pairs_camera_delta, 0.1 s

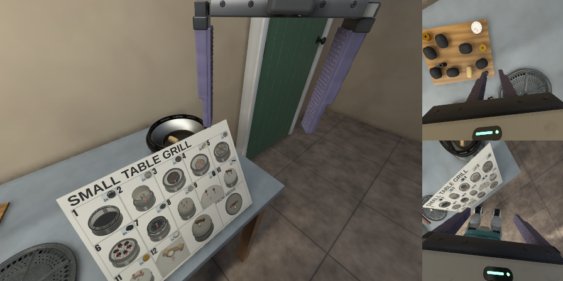R 65 -30 248, 0 77 63, 99 6 -8, 128. L -617 240 409, -2 71 70, 92 -26 30, 36. Base. Camera 552, 0 -77 -63

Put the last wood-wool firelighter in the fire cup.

R: position x=+0 y=+0 z=+0 | L: position x=-54 y=+30 z=-2 rotation rx=-3.5 ry=+5.1 rz=+3.6 | base forward=+0 left=+0 turn_left=+0.0
